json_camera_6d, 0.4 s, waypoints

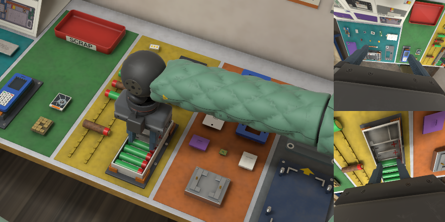R -53 64 1115, -5 64 76, 92 33 -22, 39. L -426 -382 1121, -5 65 76, 86 42 -30, 110. Camera 932, 5 -65 -76
{"right": {"position": [-0.053, 0.064, 1.115], "rotation": [0.394, -0.690, 0.608, 0.918, 0.330, -0.220], "gripper": 0.039}, "left": {"position": [-0.426, -0.382, 1.121], "rotation": [0.512, -0.638, 0.575, 0.858, 0.418, -0.299], "gripper": 0.110}}

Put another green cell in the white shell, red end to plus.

{"right": {"position": [-0.062, 0.029, 1.111], "rotation": [0.394, -0.688, 0.609, 0.918, 0.330, -0.221], "gripper": 0.077}, "left": {"position": [-0.426, -0.383, 1.121], "rotation": [0.512, -0.638, 0.576, 0.858, 0.418, -0.300], "gripper": 0.110}}
